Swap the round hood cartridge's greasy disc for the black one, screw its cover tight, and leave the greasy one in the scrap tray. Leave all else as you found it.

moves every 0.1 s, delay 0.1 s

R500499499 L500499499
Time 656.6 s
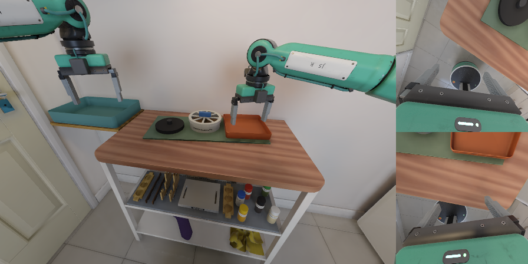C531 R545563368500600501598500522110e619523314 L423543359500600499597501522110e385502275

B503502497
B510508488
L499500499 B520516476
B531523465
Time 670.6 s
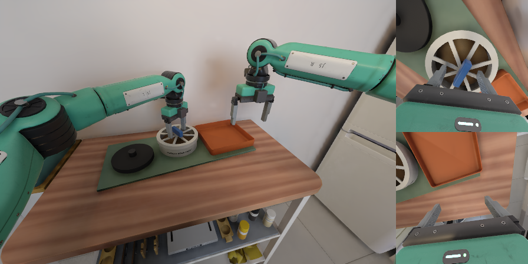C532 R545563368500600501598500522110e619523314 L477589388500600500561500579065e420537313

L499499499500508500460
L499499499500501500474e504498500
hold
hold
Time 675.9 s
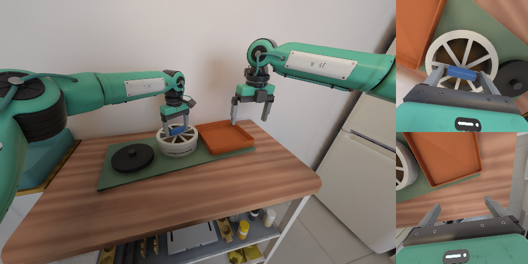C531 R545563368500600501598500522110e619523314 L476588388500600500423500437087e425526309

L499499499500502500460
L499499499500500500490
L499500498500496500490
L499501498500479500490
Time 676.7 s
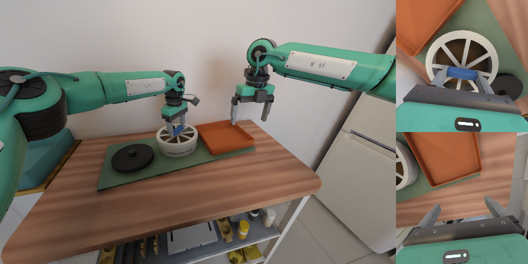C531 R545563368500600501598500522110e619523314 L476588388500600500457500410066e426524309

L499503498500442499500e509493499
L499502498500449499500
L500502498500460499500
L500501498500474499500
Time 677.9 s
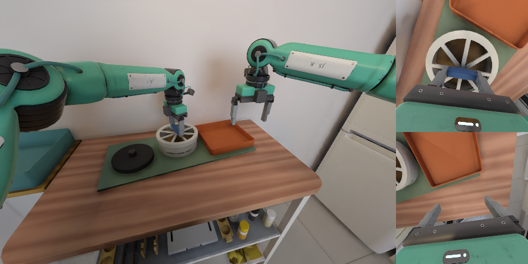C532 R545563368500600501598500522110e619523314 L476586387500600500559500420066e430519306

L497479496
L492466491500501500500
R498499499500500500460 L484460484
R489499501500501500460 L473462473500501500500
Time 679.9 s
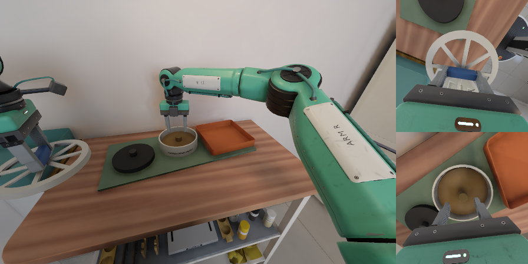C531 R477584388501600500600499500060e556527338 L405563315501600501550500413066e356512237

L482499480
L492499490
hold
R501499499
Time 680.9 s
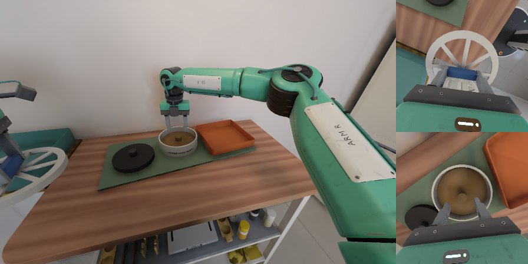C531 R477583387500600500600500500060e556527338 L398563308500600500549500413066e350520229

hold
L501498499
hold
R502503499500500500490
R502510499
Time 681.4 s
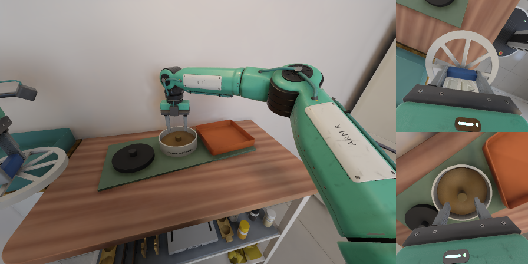C531 R477583387500600500600500500058e556526338 L398563308500600500549500413066e350520229

R501517500
R501523500e498510504
R501523500e498510504
R501517499e498508503
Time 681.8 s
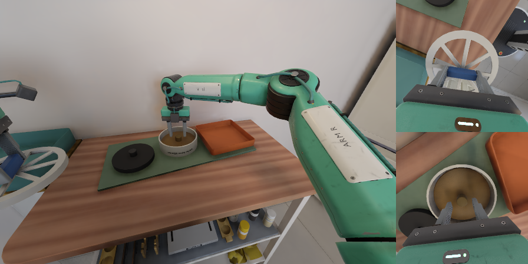C531 R477591388500600500600500500050e556529339 L398563308500600500549500413066e350520229

R501511499
hold
hold
R501498499500500501460
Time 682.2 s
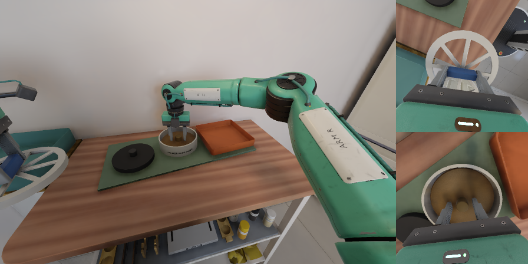C531 R477596388500600500600500500050e556531340 L398563308500600500549500413066e350520229

R501498499500500501460
R501499499500500500460
R501499499500500500472
hold
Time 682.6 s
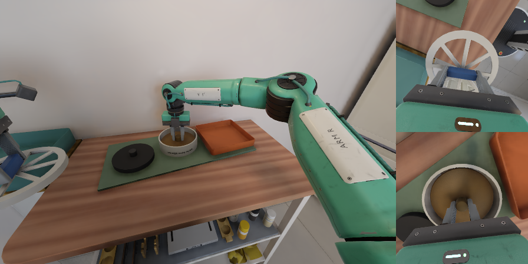C531 R477595388500600500600500500028e557531340 L398563308500600500549500413066e350520229

hold
R501490499
R501479499
R501467500
R503462499
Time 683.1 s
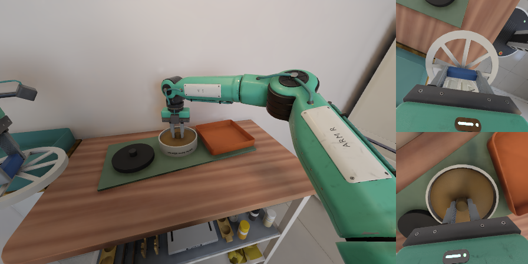C531 R477590388500600500600500500028e557530339 L398563308500600500549500413066e350520229

R509463501
R520471504
R537483509e523493497
R552493512e535495497
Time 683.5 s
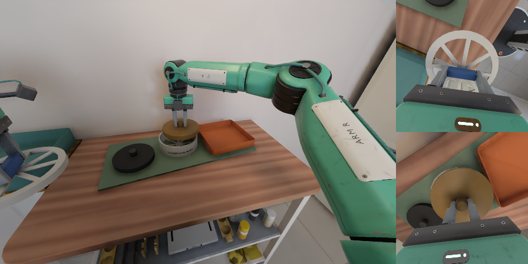C531 R482577389500600500600500500028e559525337 L398563308500600500549500413066e350520229

R560499513
R561500514
R560501514
R558502513
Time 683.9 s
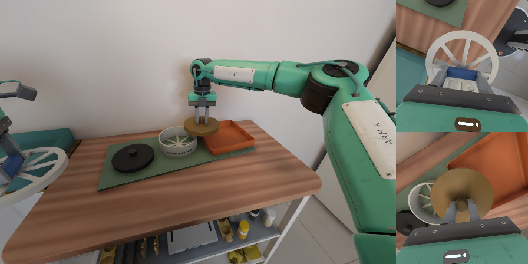C531 R506577395499600500600501500028e576524336 L398563308500600500549500413066e350520229

R554506512e531507495
R547510510e525507496 L501499499
R531513507
R516514503
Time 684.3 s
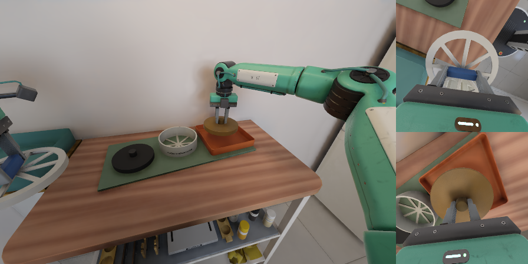C531 R527581401499600500600501500028e591527333 L398563308500600500549500413066e349520229

R505509500
hold
hold
hold
hold
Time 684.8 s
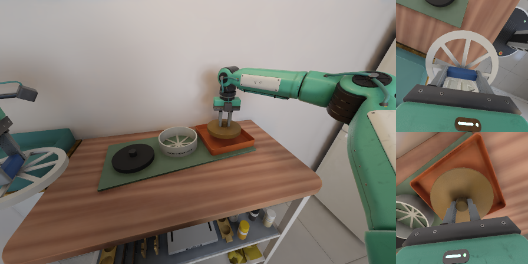C531 R530584401500600500600500500028e594529333 L398563308500600500549500413066e350520229

hold
hold
R500498499
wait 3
R501506499
R501515499
R501522499
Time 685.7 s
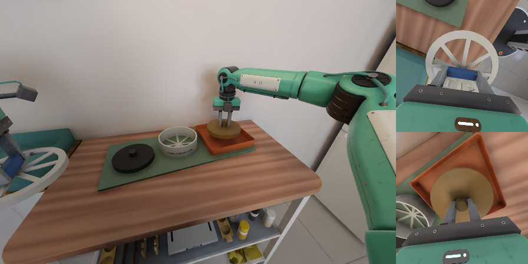C531 R529585401500600500600500500028e594530333 L398563308500600500549500413066e350520229

R500523499
R500518499
R501511498
R501504498
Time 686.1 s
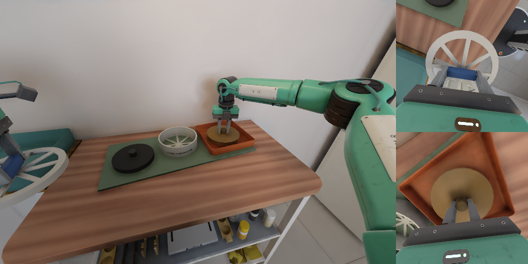C531 R529595401500600500600500500028e594534334 L398563308500600500549500413066e349520229

hold
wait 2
R501499499
hold
hold
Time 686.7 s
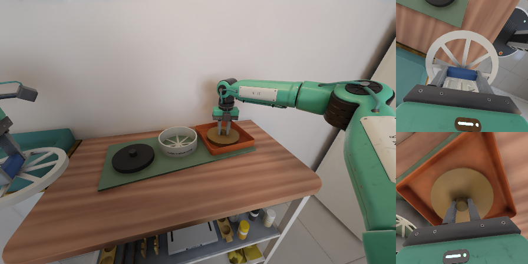C531 R530596401500600500600500500028e595534335 L398563308500600500549500413066e350520229

hold
R501498499
hold
hold
hold
R500499499500500500517
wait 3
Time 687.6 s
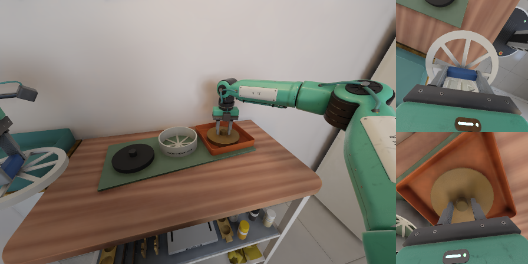C531 R529595401500600500600500500045e595534335 L398563308500600500549500413066e350520229

R501498499500500500515
R501490499
R497481499
R487470495
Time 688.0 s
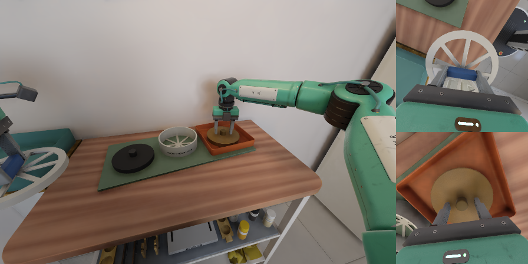C531 R530594401500600500600500500060e595534334 L398563308500600500549500413066e349520229

R474467489
R458475483
R446489479e465489506
R441498477e460491507
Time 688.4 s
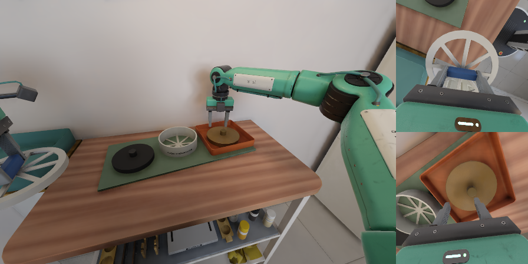C531 R519583397500600500600500500060e588529335 L398563308500600500549500413066e349520229

R440499477
R440499476
R441499476
R441499476e453498502
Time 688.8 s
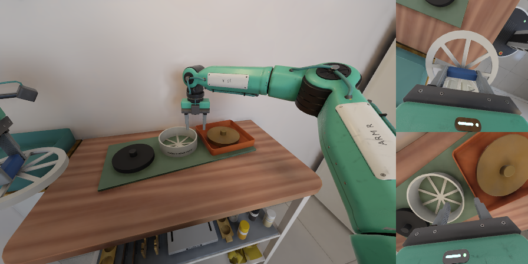C531 R494582388500600500600500500060e572526337 L398563308500600500549500413066e350520229

R441499477e450498500
R441499477e449500498
R441499476
R441499476
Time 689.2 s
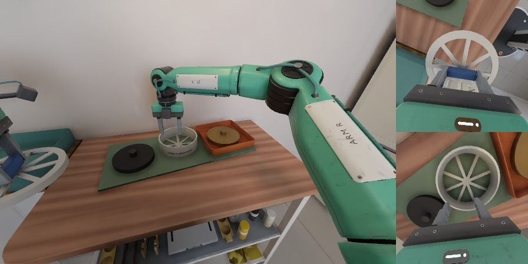C531 R468582378500600500600500500060e552524337 L398563308500600500549500413066e350520229

R442500477
R446503479
R454506481
R469511487e467509491
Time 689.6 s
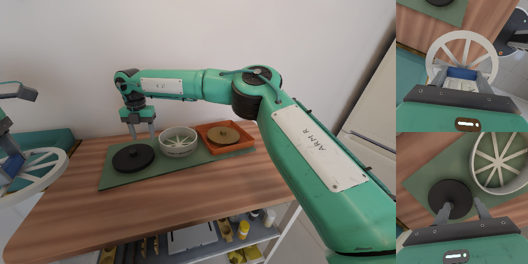C531 R444583369500600499600500500060e530527333 L398563308500600500549500413066e350520229

R484512493
R495508497
hold
hold
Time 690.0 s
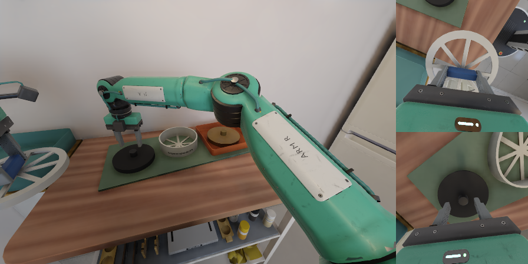C531 R434588365500600499600500500060e521530331 L399563308500600500549500413066e350520229

hold
hold
hold
R502499499
R503499499
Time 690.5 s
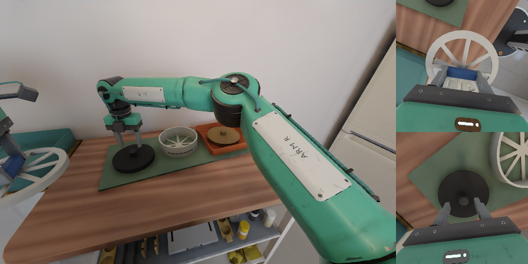C531 R434588365500600500600500500060e521530331 L398563308500600500549500413066e350520229

hold
hold
R501500499501500500490
R502504498
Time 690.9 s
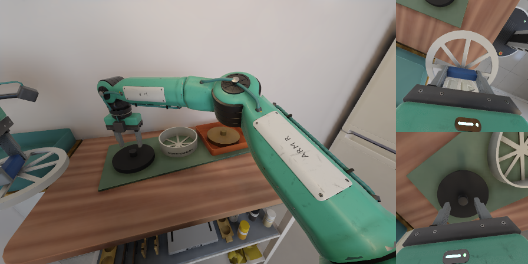C531 R435588365500600500600500500060e522530331 L398563308500600500549500413066e350520229

R503510496500500500500
R503516496
R502519496
R502516497
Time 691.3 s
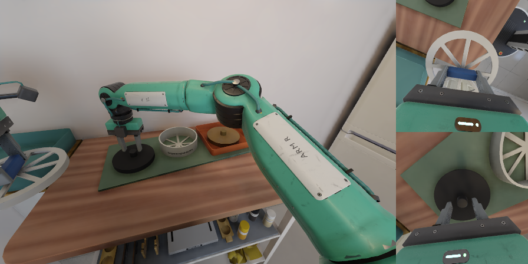C531 R435593364500600500600500500050e523531332 L398563308500600500549500413066e350520229

R502511498
R501505499
R501501499
hold
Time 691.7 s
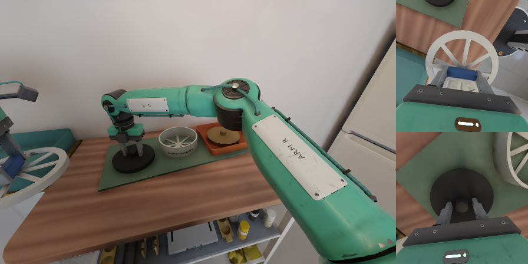C531 R435597363500600500600500500050e523534333 L398563308500600500549500413066e350520229

R501499499500500500460
R501498499500500500460
R501499499500500500460
hold
hold
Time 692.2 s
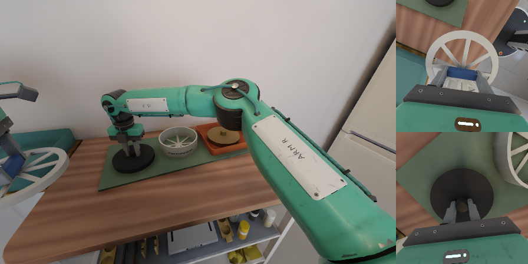C531 R435597363500600500600500500028e523534333 L398563308500600500549500413066e350520229

hold
R501491499
R502481500
R504467501
R509459503
R523460511
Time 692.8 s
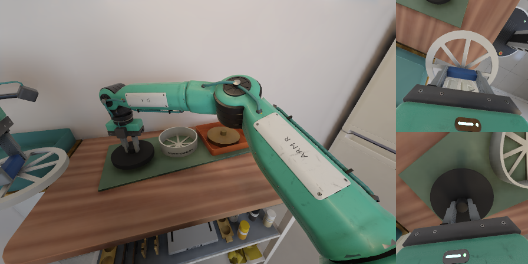C531 R436591364500600500600500500028e523531332 L398563308500600500549500413066e350520229

R537469520
R548483527e535492508
R551493528e538496508
R552498529e538500508
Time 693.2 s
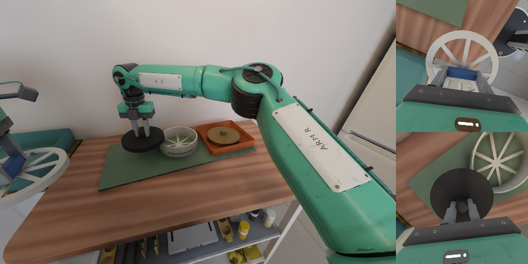C531 R449578371500600500600500500028e534525334 L399563308500600500549500413066e350520229

R551499528e535503508
R547501525e531504507
R541504521e526505505
R528508514
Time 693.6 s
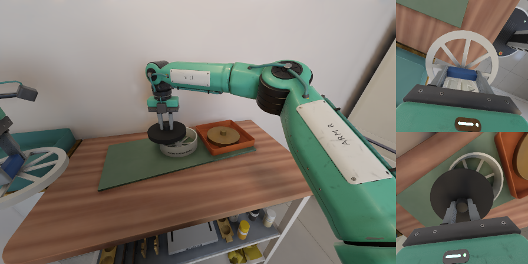C531 R469578383500600500600500500028e550525337 L398563308500600500549500413066e350520229

R515511507
R506507502
hold
hold
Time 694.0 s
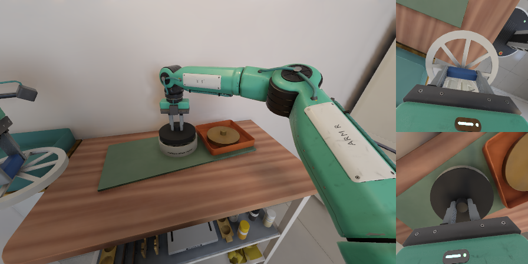C531 R477582388500600500600500500028e556527338 L398563308500600500549500413066e350520229

hold
R501500499
R501501499
R502503499
R502504499
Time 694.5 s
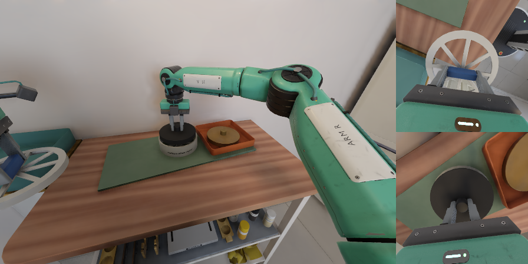C531 R477583388500600500600500500028e556527338 L398563308500600500549500413066e350520229

R501504499
R501504498
R501504498
R501504499
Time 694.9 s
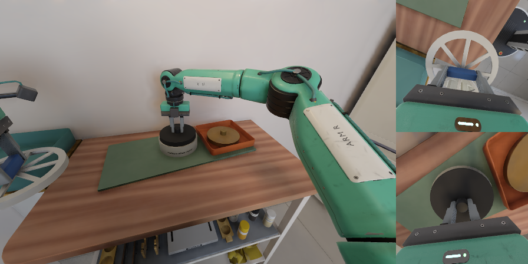C531 R477585388500600500600500500028e556528338 L398563308500600500549500413066e350520229

R501504500
R501504499
R501504499
R502504499
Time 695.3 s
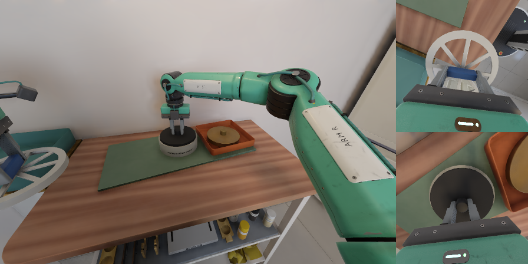C531 R477588388500600500600500500028e557529339 L398563308500600500549500413066e350520229

R502504499
R501504499
R501504499
R501504499
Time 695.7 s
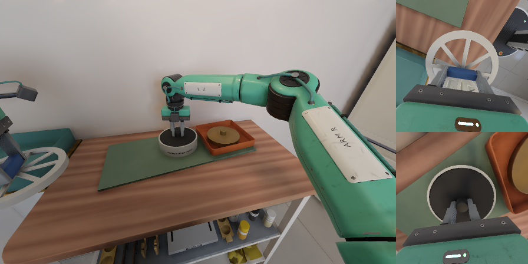C531 R477590388500600500600500500028e557530339 L398563308500600500549500413066e350520229

R501504499
R501504499
R501504499
R501504499
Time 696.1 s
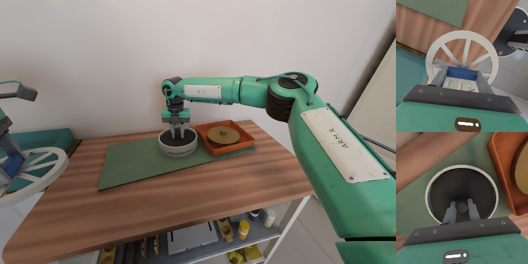C531 R477592388500600500600500500028e557531340 L398563308500600500549500413066e350520229

R501504499
R502504499
R502504499
R501504499
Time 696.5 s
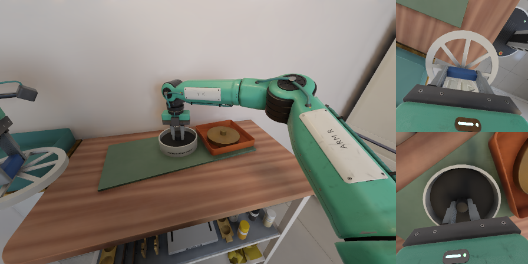C531 R477595388500600500600500500028e557532340 L398563308500600500549500413066e350520229

R501502499
R501501499
hold
R501499499
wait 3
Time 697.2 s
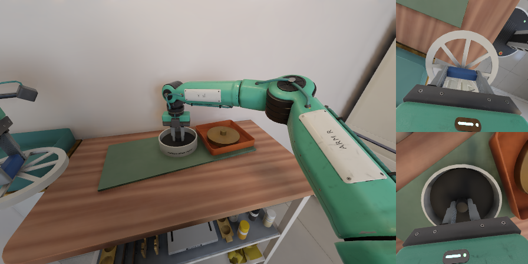C531 R477596388500600500600500500028e557533340 L398563308500600500549500413066e350520229

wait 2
R501499499500500500517
hold
R501499499500500500518
R501493499 L506499504
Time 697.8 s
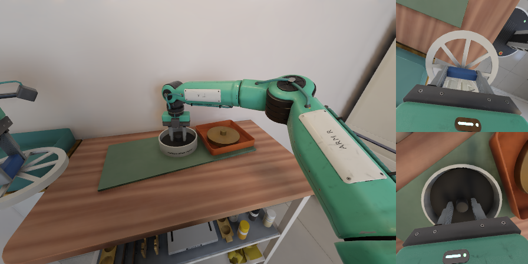C531 R477596388500600500600500500055e557533340 L398563308500600500549500413066e350520229

R501484499 L513499511
R504469498 L524500521500499500500
R510455495 L534501531500498500500
R521449487 L542501540500498500500
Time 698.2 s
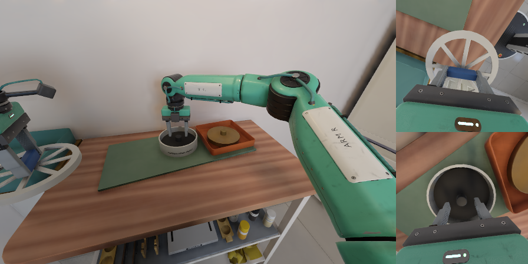C531 R478587387500600500600500500060e558530340 L405563314500600499550499413066e353516235

R533453478 L547501545501498500500e536475552
R545464472e547478486 L549501546501497500500
R552475466e555483484 L549501546501496500500
R555485464499500500500e560490482 L549502547501496500500
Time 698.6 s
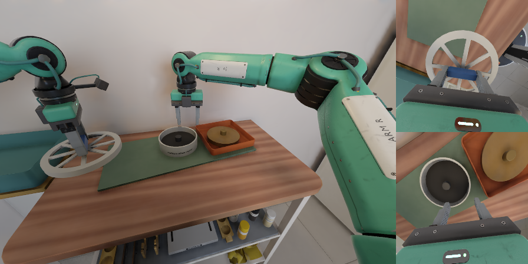C531 R492570378500600501600500500060e571520334 L424564333500600499553499415066e367506255

R556491463e560497480 L548502548501496500500
R557493463e559501477 L548501547501496499500
R557493462499500500500e557503474 L548501547501495499500
R554492463 L548502547501495500500
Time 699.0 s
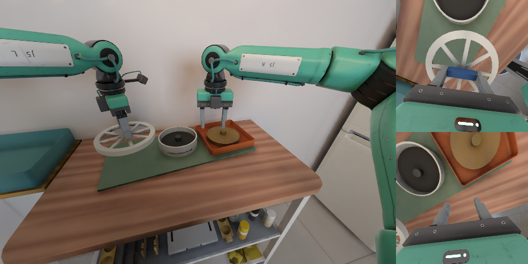C531 R516566363500600501600500500060e597517325 L443566353500600499558499419066e385503276

R550493466 L547503547501496500500
R541495472 L546507546501496500500
R529496479 L545511546501496500500
R516497487 L541519542501497500500
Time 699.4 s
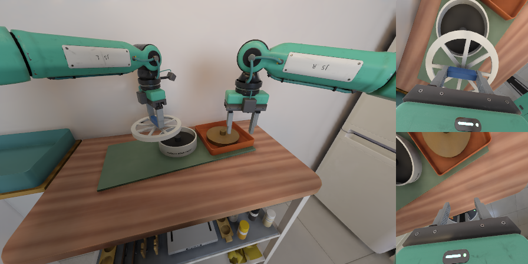C531 R535563351500600501600500500060e617521314 L463568374500600499563500423066e408507294

R506499495499500500500 L534528536501498499500
R500499498 L522530524
L510527513501499500500
L502516504
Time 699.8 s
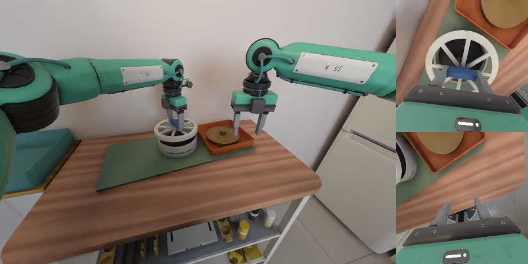C532 R538563349499600500600501500060e621522311 L477580387500600499565499424066e426519306

L499506500
L499500498
hold
hold
hold
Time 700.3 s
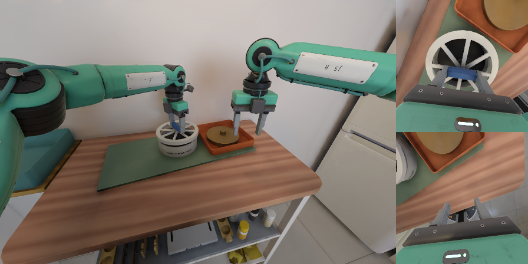C531 R538563349500600500600500500060e622522311 L477583388500600500566500424066e428522308

hold
R497499499 L497499498
hold
hold
hold
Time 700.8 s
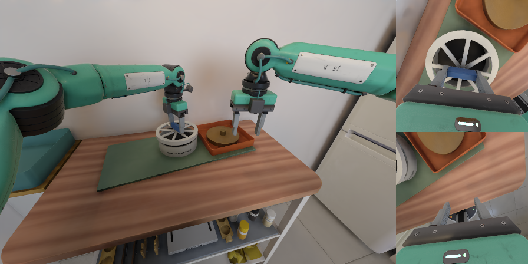C531 R537563349500600500600500500060e621522312 L476583387500600500565500424066e427522308

hold
L499503499
L499507499
L499508499
L499506499
